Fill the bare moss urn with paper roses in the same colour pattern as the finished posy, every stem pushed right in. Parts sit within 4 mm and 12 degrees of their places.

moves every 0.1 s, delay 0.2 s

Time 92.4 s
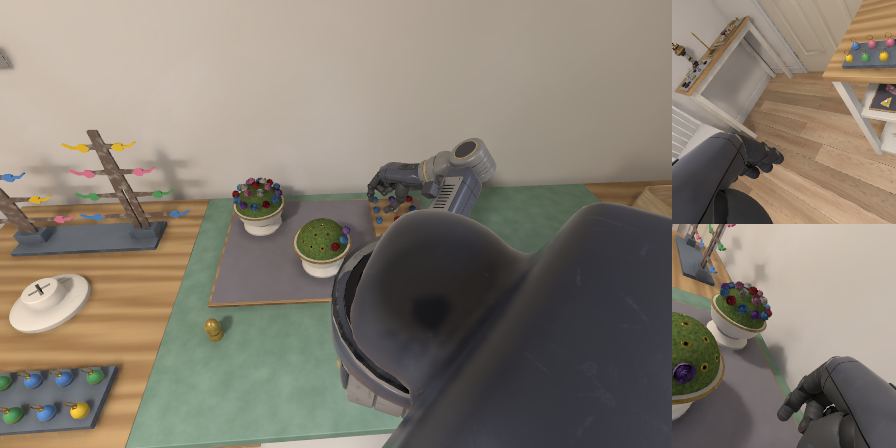C544 R529624404475596511422473557017t515524624i515569626m506544574r490540566l478540559e531617329 L361584183500600500586500450096t515512623i521394624m504394625r487393622l472396602e424586132 E440543

R501525513502498482500
R500524507502499486500
R499519503502499491500
R500510500
R500503499500500499500
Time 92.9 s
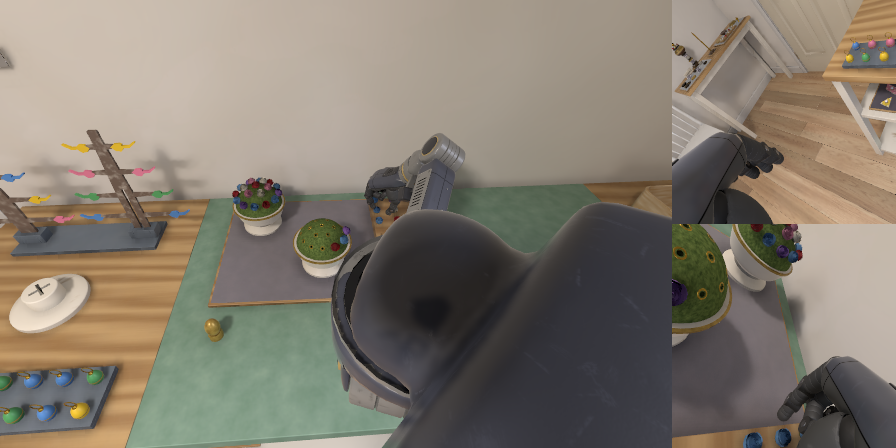C544 R531637413506599514416497554017t515524624i515569626m506544574r490540566l478540559e530616329 L361584183500600500586500450096t515512623i521394624m504394625r487393622l472396602e425586132 E440543

hold
hold
hold
R501506499
R501512499
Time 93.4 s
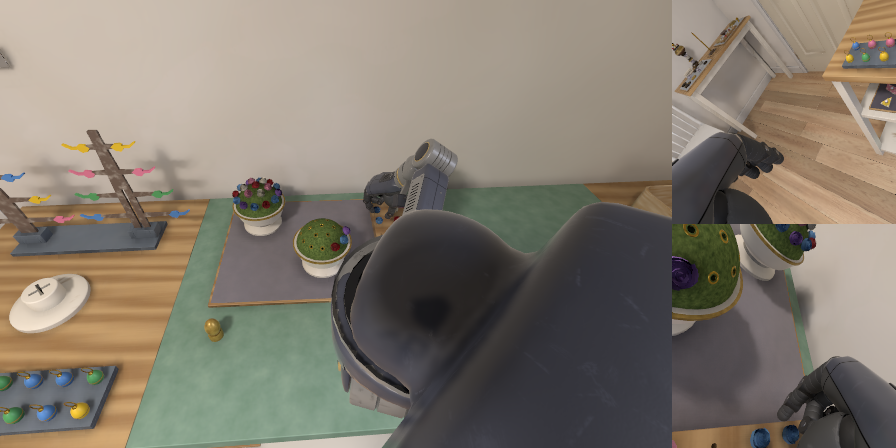C544 R531639413510598515416500554017t515524624i515569626m506544574r490540566l478540559e529617328 L361584183500600500586500450096t515512623i521394624m504394625r487393622l472396602e424586132 E440543

R501514499
R501511500
R501506500
hold
hold
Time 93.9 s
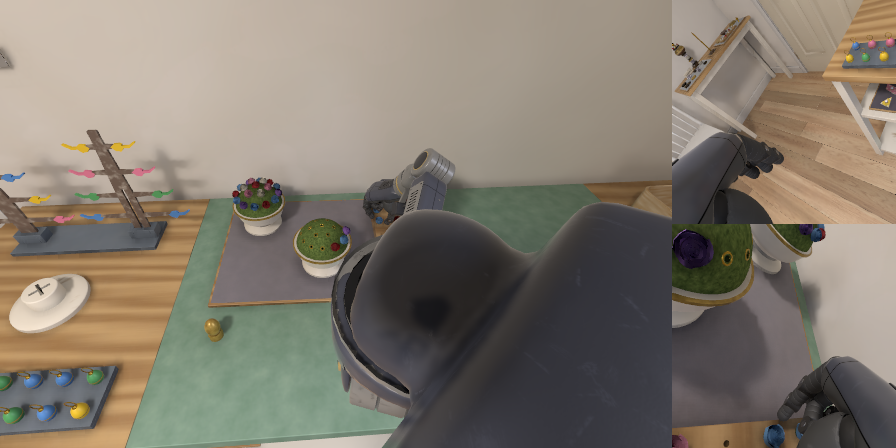C544 R531645413509598515416500554017t515524624i515569626m506544574r490540566l478540559e529619327 L361584183500600500586500450096t515512623i521394624m504394625r487393622l472396602e424586132 E440543

Rt500503501i500495500
Rt500504501i500494500
Rt500505500i500494500
Rt500506500i500496500
Rt500504499i500496499m500500499r500500499l501500499
Rt500504499m500500498r500500498
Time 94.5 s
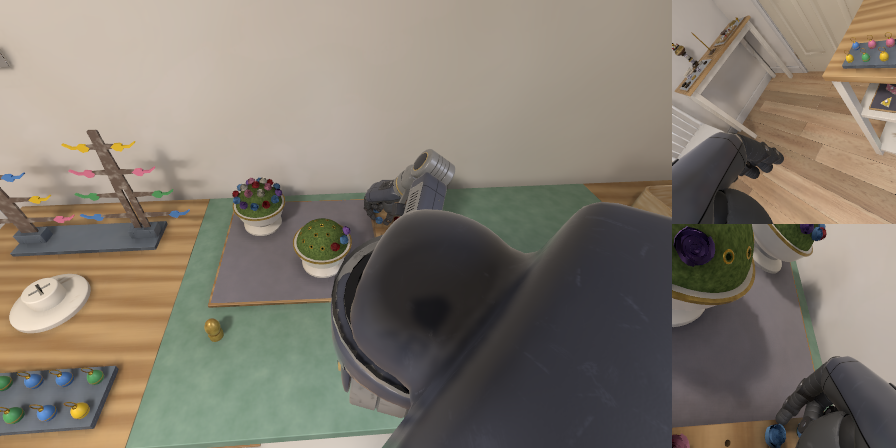C544 R531645413509598515416500554011t515528625i515564626m506544574r490540566l478540559e529619327 L361584183500600500586500450096t515512623i521394624m504394625r487393622l472396602e424586132 E440543

Rt500504499i500495499m500500497l500500498
R500495499r500500498l500500498
R500490499
R501485500t501504499m500500499
R501480500500500501500
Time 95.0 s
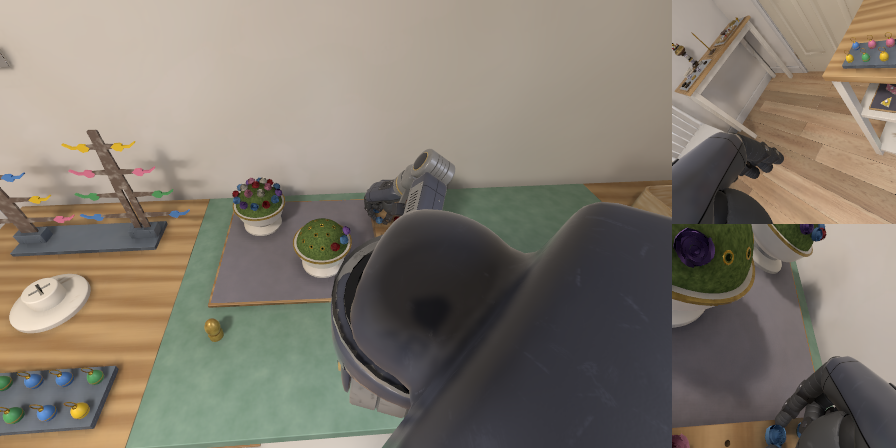C544 R531645413509598515416500554008t515530624i515562626m506544572r490540564l479540558e529619327 L361584183500600500586500450096t515512623i521394624m504394625r487393622l472396602e424586132 E440543

R501475499499499503500
R502472499497498506500
R501473498495496511500
R500475496494494515500
R498478494493493516500
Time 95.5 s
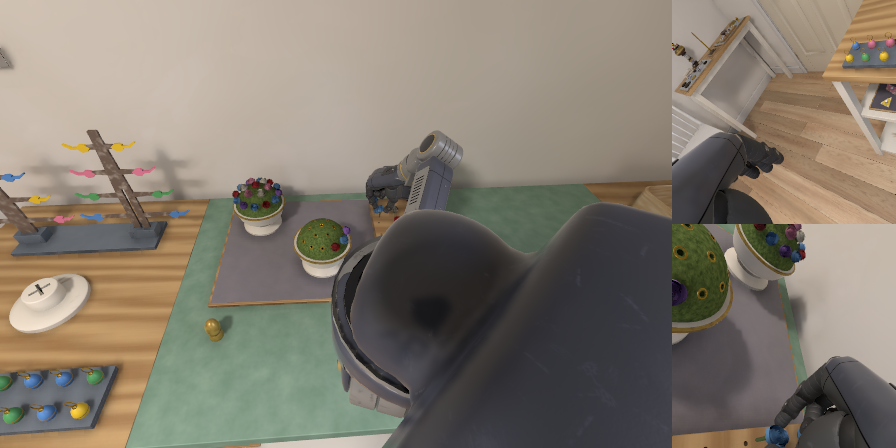C544 R531633413505599513415497553007t515531624i515561626m506544571r491540563l479540557e530615331 L361584183500600500586500450096t515512623i521394624m504394625r487393622l472396602e425586132 E440543

R495479492493494517500
R492482489493494517500
R490486487493494516500
R488490486493494516500
R487493485493493516500
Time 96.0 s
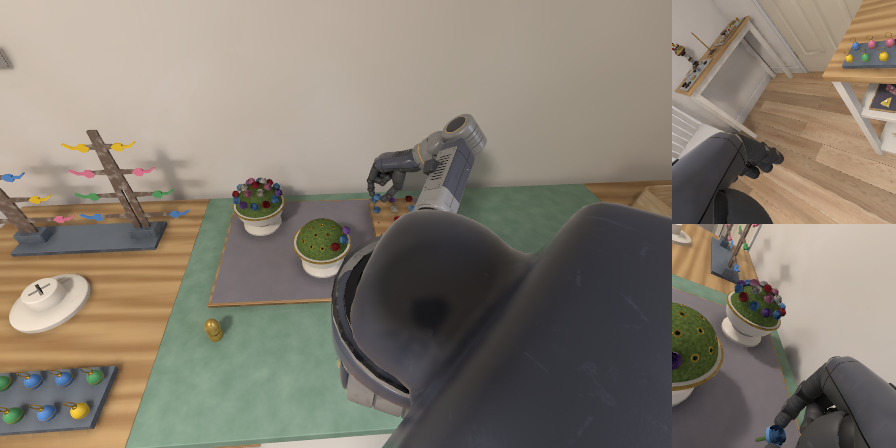C544 R528621409474597500413477544007t515531624i515561626m506544571r491540563l479540557e534606338 L361584183500600500586500450096t515512623i521394624m504394625r487393622l472396602e424586132 E440543

R486497485493493516500
R485502485493494516500e500505496
R485507486493494517500e504508493
R486510487493494516500e505507493
R487511489495495512500e502507493
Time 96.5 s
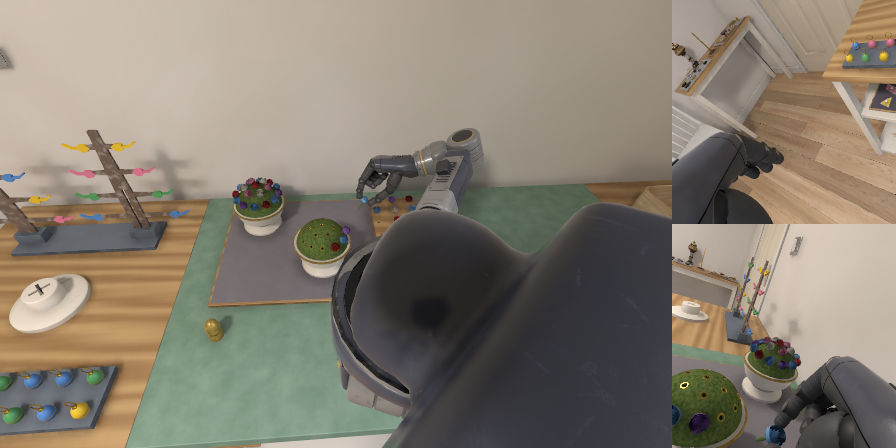C544 R520618402450586485417459538006t515531624i515561626m506544571r491540563l479540557e533606338 L361584183500600500586500450096t515512623i521394624m504394625r487393622l472396602e424586132 E440543

R489511492497497508500
R493507495498499504500
hold
hold
hold
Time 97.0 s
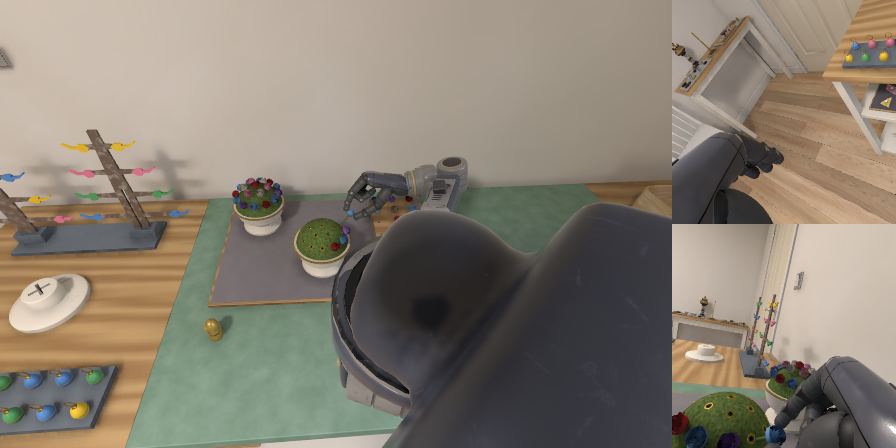C544 R512623396434570472425444536006t515531624i515561626m506544571r491540563l479540557e534609335 L361584183500600500586500450096t515512623i521394624m504394625r487393622l472396602e424586132 E440543

R499500499
R497501498
R495503496
R494505495
R494507494
R494507494
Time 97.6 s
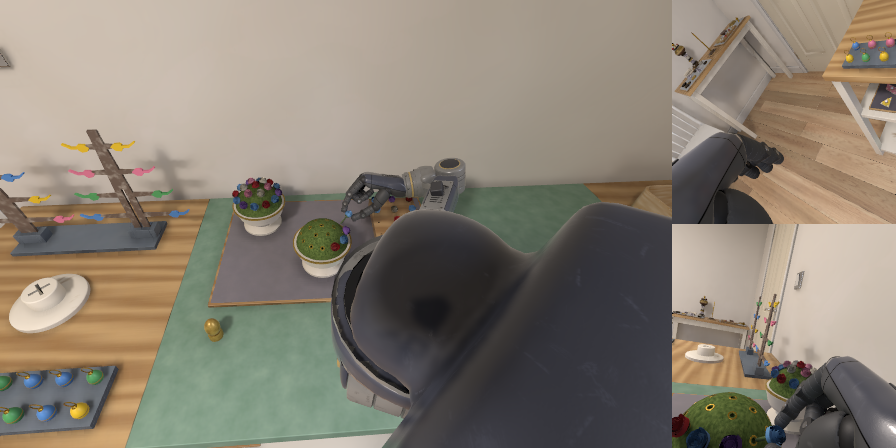C544 R511623395434570473425445537006t515531624i515561626m506544571r491540563l479540557e533610335 L361584183500600500586500450096t515512623i521394624m504394625r487393622l472396602e424586132 E440543

R494506494
R495504496
hold
R500500499
hold
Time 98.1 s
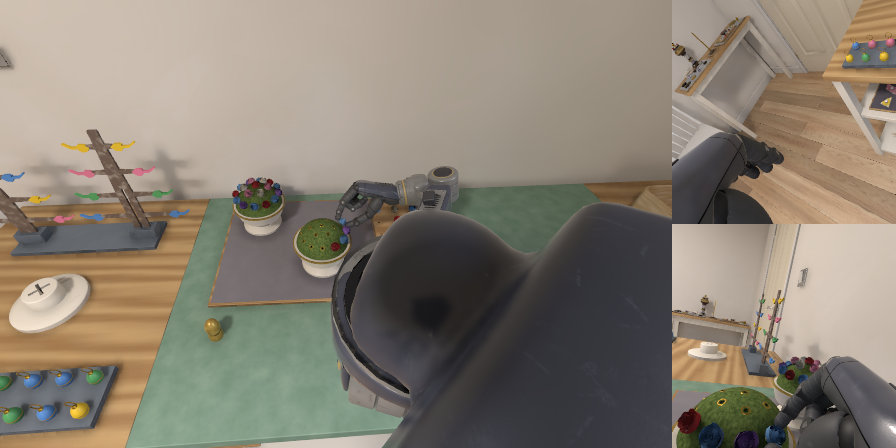C544 R507627392435570473425445537006t515531624i515561626m506544571r491540563l479540557e530614332 L361584183500600500586500450096t515512623i521394624m504394625r487393622l472396602e424586132 E440543

hold
Rt500501500i500499500
Rt500499500i500499500
Rt500498500i500502500
Rt500497500i500503500
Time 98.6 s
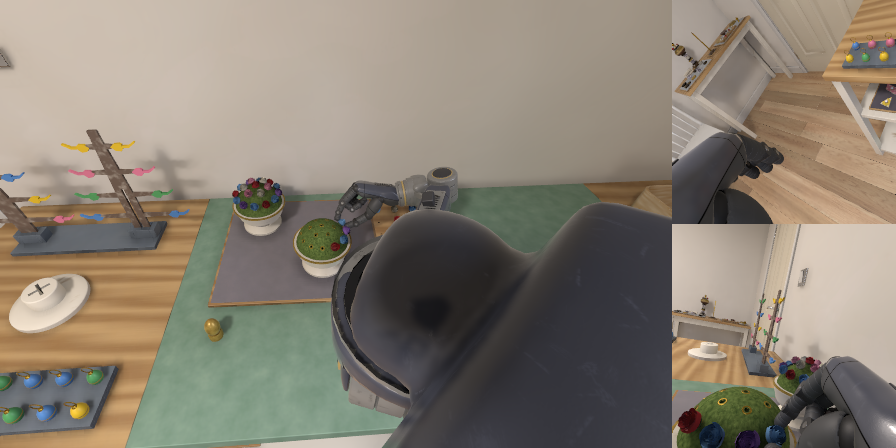C544 R507628392434570473425445537006t515531624i515561626m506544571r491540563l479540557e530614332 L361584183500600500586500450096t515512623i521394624m504394625r487393622l472396602e424586132 E440543

Rt500497500i499504500
Ri499504500
Rt500499500m500500502r500500502l500500501
Rl500500502
R503498501i500501500m500500502
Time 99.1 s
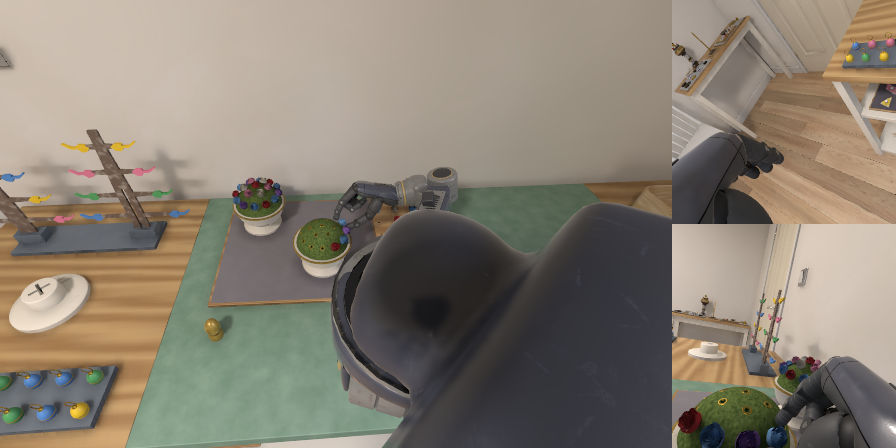C544 R507628392435570473425445537011t515528624i515564626m506544571r491540563l479540557e530614332 L361584183500600500586500450096t515512623i521394624m504394625r487393622l472396602e424586132 E440543

R506495503m500500502r500500502
R510491505l500500501
R513487507501501498500
R517485508502503494500t500497500i500503500
R520485508504506489500
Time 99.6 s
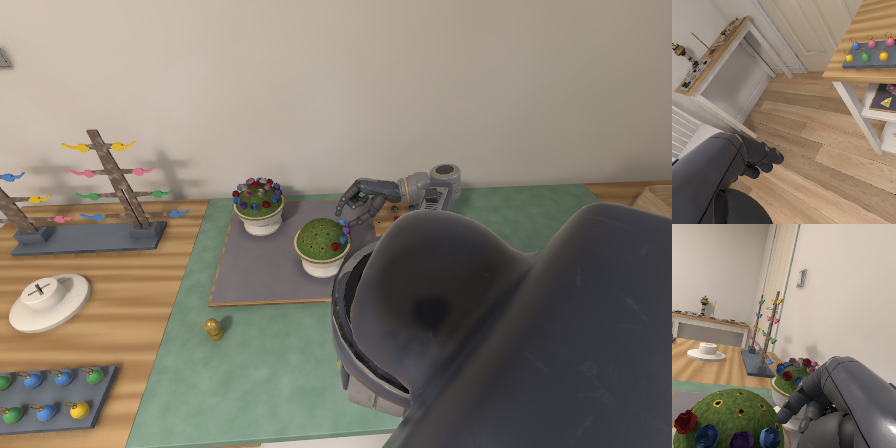C544 R508626393434570473425445537013t515527624i515566626m506544573r491540565l479540559e532612333 L361584183500600500586500450096t515512623i521394624m504394625r487393622l472396602e424586132 E440543

R522486508505508486500
R524489507505509485500
R524494506505509485500
R525498505505508485500
R525502504505508485500
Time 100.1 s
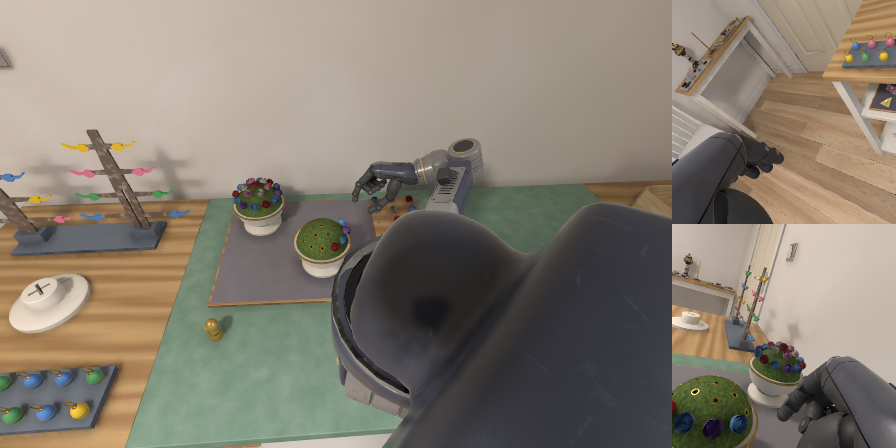C544 R520619399448584484420458542017t514524624i515569626m506544574r491540566l479539559e536609335 L361584183500600500586500450096t515512623i521394624m504394625r487393622l472396602e424586132 E440543

R525505504505509485500
R523509502505508485500
R522512501505508485500
R520515501505509485500
R517519501505509485500
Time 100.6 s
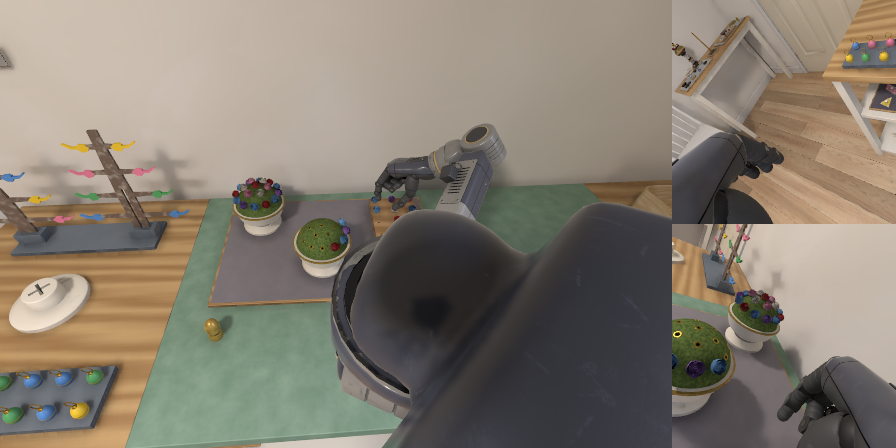C544 R533621402470595498418475551017t514524624i515569626m506544574r491540566l479539559e539611332 L361584183500600500586500450096t515512623i521394624m504394625r487393622l472396602e424586132 E440543

R513522500505508485500
R509525499505508485500
R506524499504507487500
R502521499503505490500
R500514499502503494500
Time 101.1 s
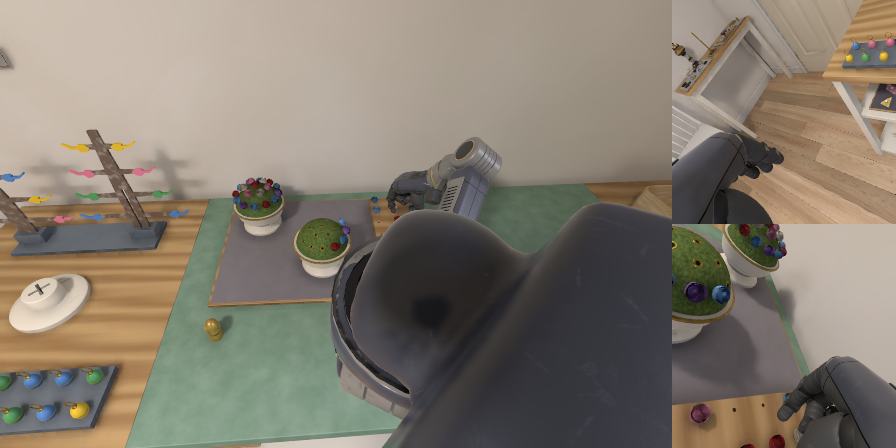C544 R543633403501599510423494564017t514524624i515569626m506544574r491540566l479539559e537619323 L361584183500600500586500450096t515512623i521394624m504394625r487393622l472396602e424586132 E440543

R500506499
hold
hold
R501507500
R501514500
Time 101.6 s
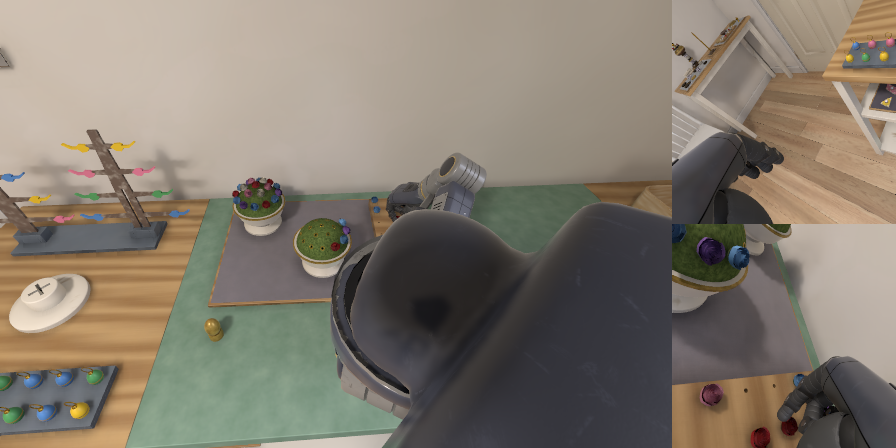C544 R544639403512599513426500568017t515524624i515569626m506544574r491540566l479539559e535623319 L361584183500600500586500450096t515512623i521394624m504394625r487393622l472396602e424586132 E440543

R500515499
R500511499
R500506499
hold
hold
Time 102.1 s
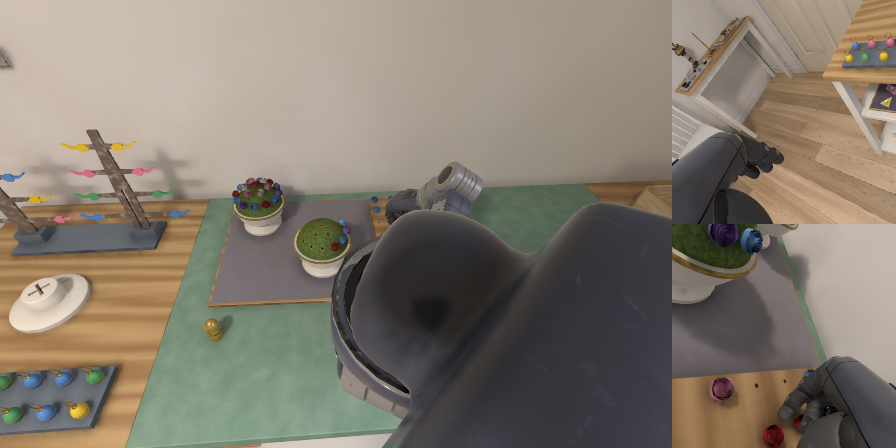C544 R544644403512599513426500568017t515524624i515569626m506544574r491540566l479539559e534624317 L361584183500600500586500450096t515512623i521394624m504394625r487393622l472396602e424586132 E440543

Rt500506500i500494500
hold
Ri500494500
Ri500498499
Rt501502500i501496499m500500499r499500499l500500499
Rm500500498r499500498
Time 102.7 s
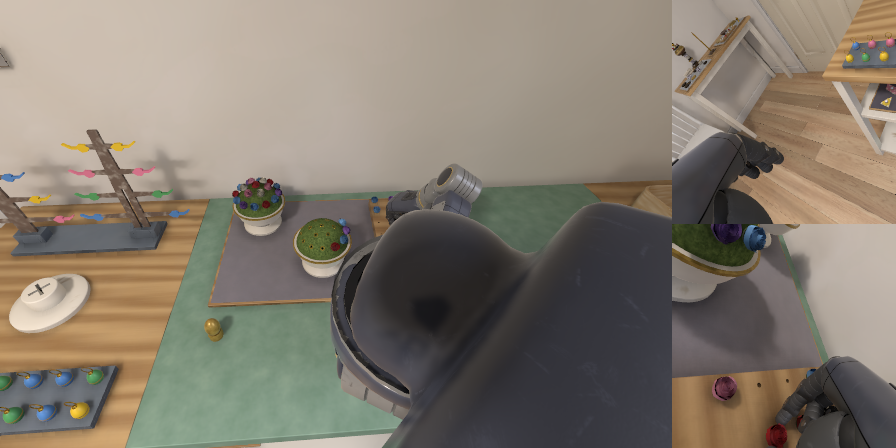C544 R544645403512599513426500568010t515529624i515564626m506544574r491540566l479539559e534624317 L361584183500600500586500450096t515512623i521394624m504394625r487393622l472396602e424586132 E440543

R501497500m500500497r500500497l500500498
R501493500t500503499
R501488499t500504499m500500498r500501498
R501483499l501500499
R500477500499502500500i500497499
